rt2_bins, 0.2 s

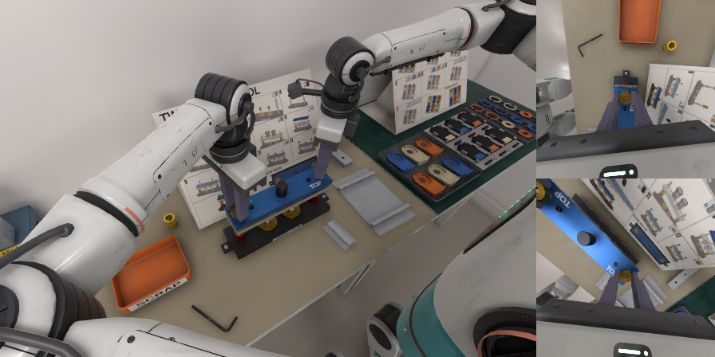R 444 -4 146, 0 0 -100, 59 -81 0, 27. L 450 220 145, 0 -1 -100, 98 18 0, 27. Base. Camera 157 343 605, 54 -37 -76, -54 -84 2

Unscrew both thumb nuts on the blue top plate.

0 128 128 127 128 128 129 178 128 128 128 128 128 128 177 128 128 128
